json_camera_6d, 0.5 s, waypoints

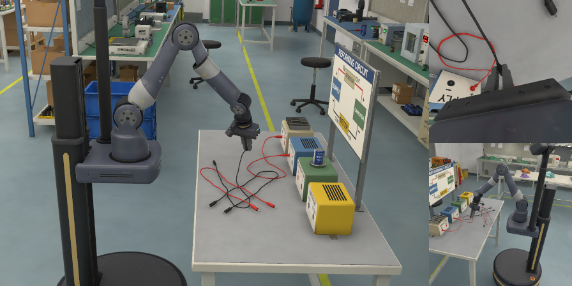R 137 16 2053, 16 74 65, -87 -20 44, 10. Base. Camera 853, 3 -93 -37
{"arm": {"position": [0.137, 0.016, 2.053], "rotation": [-0.460, 0.638, -0.617, -0.873, -0.201, 0.443], "gripper": 0.010}, "base": [0.000, 0.000, 0.000]}

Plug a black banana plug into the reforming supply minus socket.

{"arm": {"position": [0.212, 0.037, 2.032], "rotation": [-0.824, 0.499, -0.269, -0.469, -0.333, 0.818], "gripper": 0.000}, "base": [0.000, 0.000, 0.000]}
